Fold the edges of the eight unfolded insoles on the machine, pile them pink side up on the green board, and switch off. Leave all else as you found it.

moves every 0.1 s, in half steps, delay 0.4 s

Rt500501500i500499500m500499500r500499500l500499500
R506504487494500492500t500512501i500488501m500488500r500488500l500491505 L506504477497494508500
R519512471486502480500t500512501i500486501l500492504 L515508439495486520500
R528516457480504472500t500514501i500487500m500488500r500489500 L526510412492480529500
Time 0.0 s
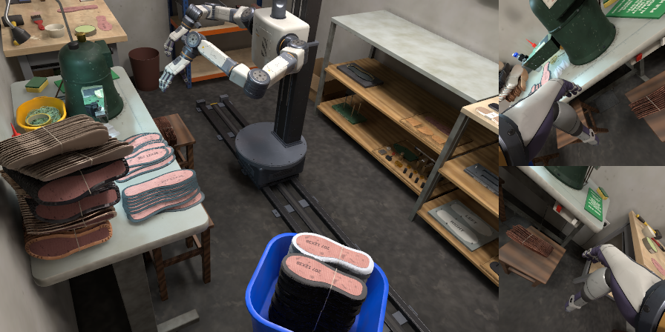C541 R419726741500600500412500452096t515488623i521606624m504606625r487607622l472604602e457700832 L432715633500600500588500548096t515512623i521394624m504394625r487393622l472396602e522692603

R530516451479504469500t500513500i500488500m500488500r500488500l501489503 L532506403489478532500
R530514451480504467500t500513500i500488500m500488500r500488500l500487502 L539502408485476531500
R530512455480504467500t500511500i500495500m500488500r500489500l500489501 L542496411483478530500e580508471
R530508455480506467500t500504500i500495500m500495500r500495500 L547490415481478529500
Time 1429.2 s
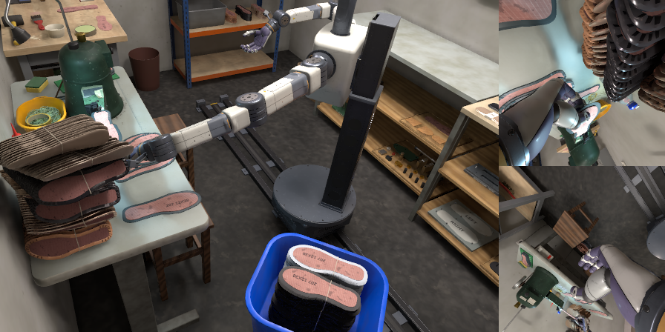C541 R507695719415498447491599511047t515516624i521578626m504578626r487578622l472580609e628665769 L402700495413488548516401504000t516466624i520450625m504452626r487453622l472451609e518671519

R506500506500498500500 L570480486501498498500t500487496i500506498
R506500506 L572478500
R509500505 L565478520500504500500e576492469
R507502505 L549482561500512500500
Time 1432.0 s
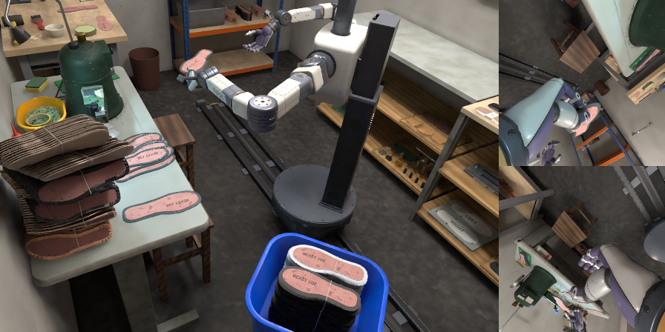C541 R510696722417498445491599510047t515516624i521578626m504578626r487578622l472580609e630666768 L452693628466487593515401492000t515466624i521451625m504452626r487453622l472451609e520672517

R493500495 L541516625500524500500
R494500498 L529512586500518500500
L516504539
hold
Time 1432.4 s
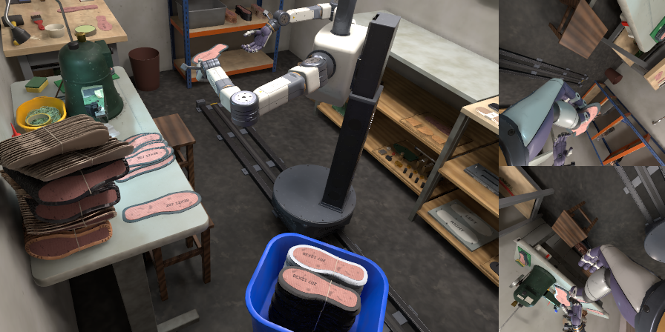C541 R508696721417498444491599510047t515516624i521578626m504578626r487578622l472580609e628666769 L461695655483488598513401490000t515466624i521451625m504452626r487453622l472451609e506677534

L499498496
hold
hold
hold
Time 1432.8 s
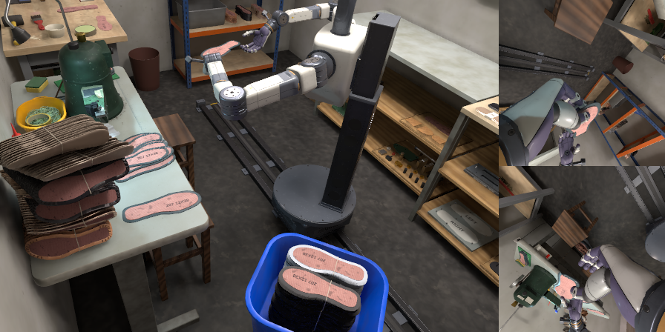C541 R507696721417498444491599510047t515516624i521578626m504578626r487578622l472580609e627666769 L466697670493488599512401489000t515466624i521451625m504452626r487453622l472451609e501679542

hold
hold
L500500500
hold
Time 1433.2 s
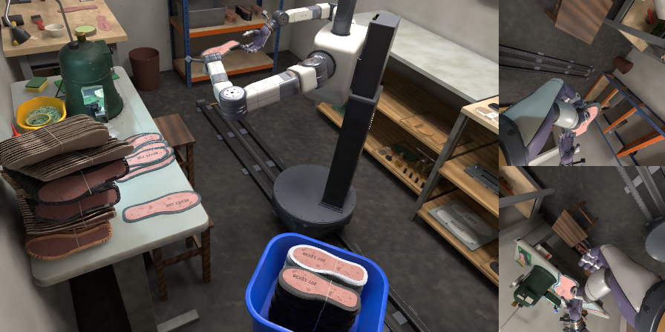C541 R507696721417498444491599510047t515516624i521578626m504578626r487578622l472580609e627666769 L466697669493488599512401489000t515466624i521451625m504452626r487453622l472451609e501679542

hold
hold
hold
hold
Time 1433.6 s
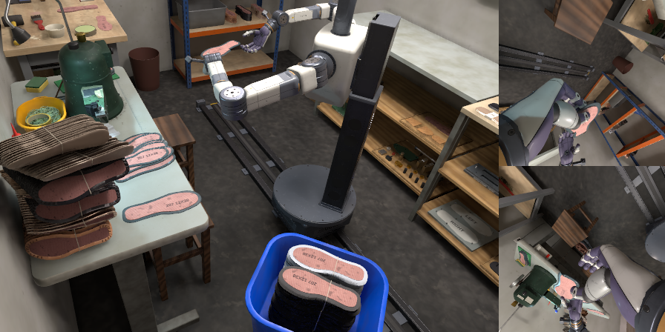C541 R507696721417498444491599510047t515516624i521578626m504578626r487578622l472580609e627666769 L466697669493488599512401489000t515466624i521451625m504452626r487453622l472451609e501679542

hold
hold
hold
hold
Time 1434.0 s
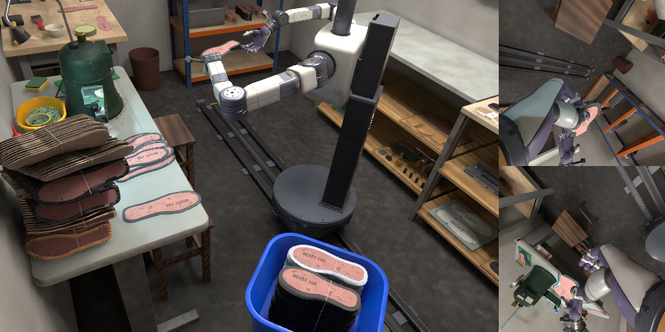C541 R507696721417498444491599510047t515516624i521578626m504578626r487578622l472580609e627666769 L466697669493488599512401489000t515466624i521451625m504452626r487453622l472451609e501679542

hold
hold
hold
R479500482t500506500i500495500m500494500r500494500l500495500
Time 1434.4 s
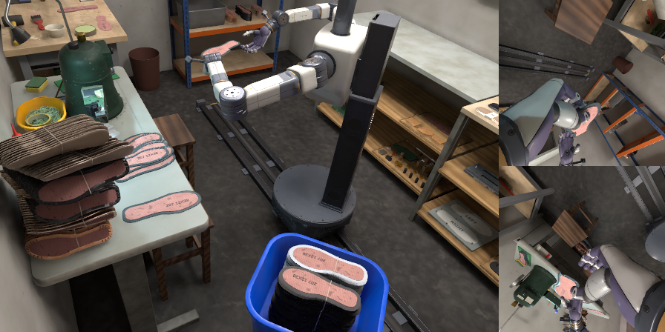C541 R507696721417498444491599510047t515516624i521578626m504578626r487578622l472580609e627666769 L466697669493488599512401489000t515466624i521451625m504452626r487453622l472451609e501679542

R459500467
R450500461502500501500i500494500m500494500r500494500l500495500
R454500467t500504500i500494500m500494500r500494500l500495500
R462500474t500504500i500494500m500494500r500494500l500495500
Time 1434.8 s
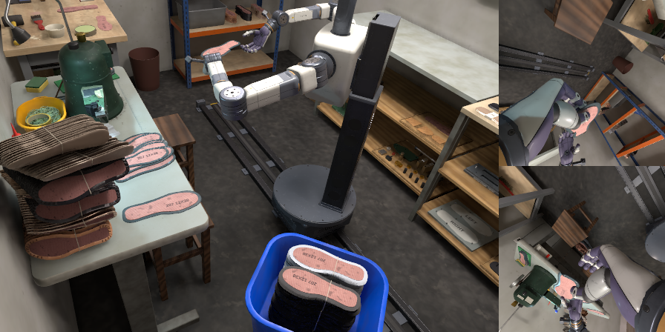C541 R507696721417498444491599510047t515516624i521578626m504578626r487578622l472580609e627666769 L466697669493488599512401489000t515466624i521451625m504452626r487453622l472451609e501679542

R469500479t500504500i500494500m500494500r500494500l500495500e460494494
R481500487t500504500i500494500m500494500r500494500l500495500e475494498
Rt500504500i500494500m500494500r500494500l500495500e490494499 Le500498500
Rt500505500i500494500m500494500r500494500l501494500
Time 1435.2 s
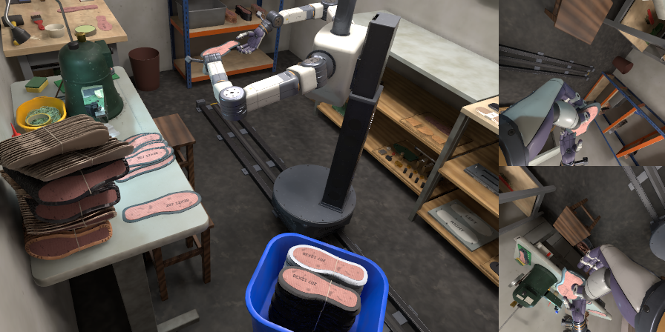C541 R498696714417498444490599511034t515522624i521571626m504570626r487570622l472574609e616666768 L466697669493488599512401489000t515466624i521451625m504452626r487453622l472451609e501679542

Rt500505500i500494500m500494500r500494500l501494500
Rt500505500i500494500m500494500r500494500l500494500
Rt500505500i500493500m500494500r500494499l500495500
Rt500505500i500493500m500494500r500494499l500495500
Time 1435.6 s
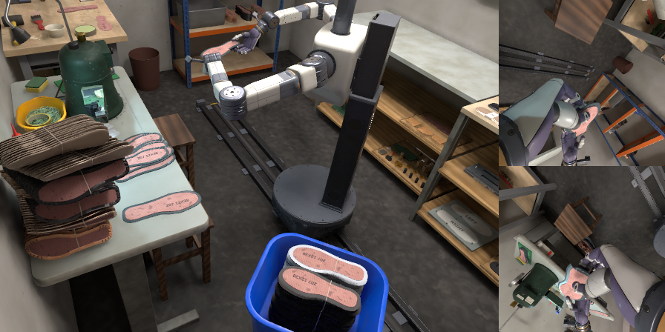C541 R494696711417498444490599511021t515527624i521563626m504562626r487562622l472567609e611665768 L466697669493488599512401488000t515466624i521451625m504452626r487453622l472451609e501679542

R500500500t500505500m500496499l500494500
Rt500505500l500494500
Rt500504499i500495498m500498499r500496500l500492500
Rt500509497i499493497m500497499
